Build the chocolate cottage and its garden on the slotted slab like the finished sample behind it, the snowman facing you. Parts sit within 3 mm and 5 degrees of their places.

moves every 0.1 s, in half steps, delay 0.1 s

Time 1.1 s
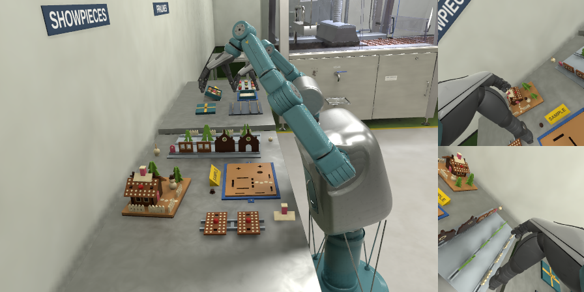C523 R528611676500600500400500501096t515488623i521606624m504606625e599612698 L495581568500600500600500499096t515512623i521394624m504394625e551584528

hold
E490499
E465496
E431493
E402490
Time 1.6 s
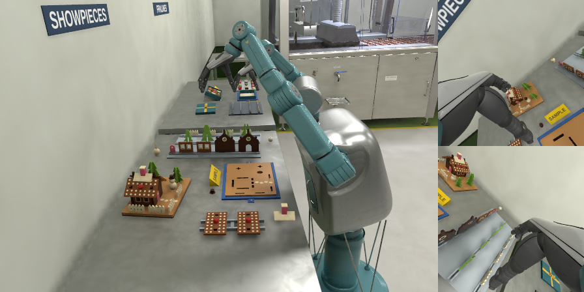C523 R528611676500600500400500501096t515488623i521606624m504606625e599612698 L495581568500600500600500499096t515512623i521394624m504394625e551584528

E386488
E389489
E411491
E446495
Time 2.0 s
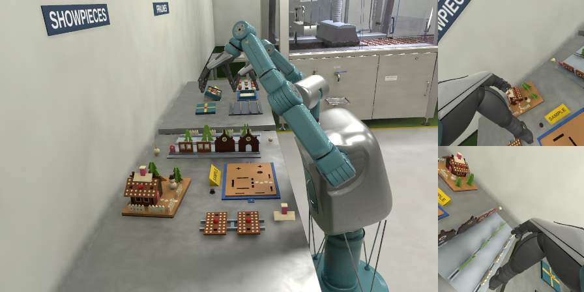C523 R528611676500600500400500501096t515488623i521606624m504606625e599612698 L495581568500600500600500499096t515512623i521394624m504394625e551584528

hold
hold
hold
hold
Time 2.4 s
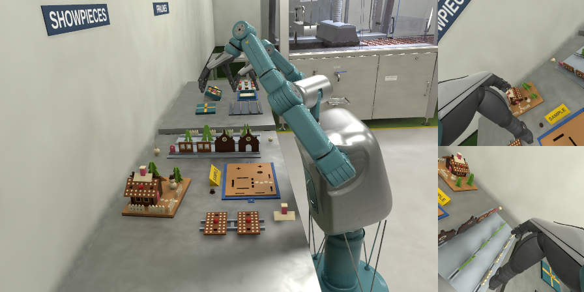C523 R528611676500600500400500501096t515488623i521606624m504606625e599612698 L495581568500600500600500499096t515512623i521394624m504394625e551584528

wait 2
R500498500 L500498500
R503488500e507486498 L503486500e500494506
R506472500e517466497 L507470501e504482513
R508454500500500503500e524444492 L508452500500500503500e516468524
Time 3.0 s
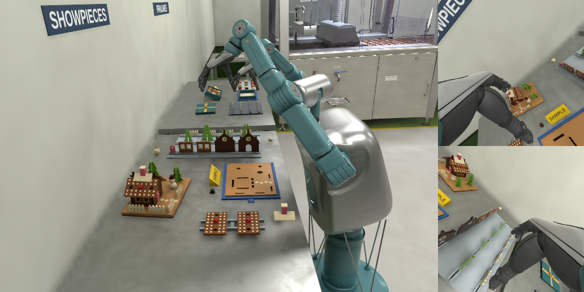C523 R528609676500600500400500501096t515488623i521606624m504606625e600611698 L495579568500600500600500499096t515512623i521394624m504394625e552584529

R506444500e524434490 L506440500500500503500e552458561
R500444500e520430488 L508436500500500503500e555450553
R499448501e515432490 L521434501499500504500e543448522
R499452499e513438493 L527432498499500504500e530446501
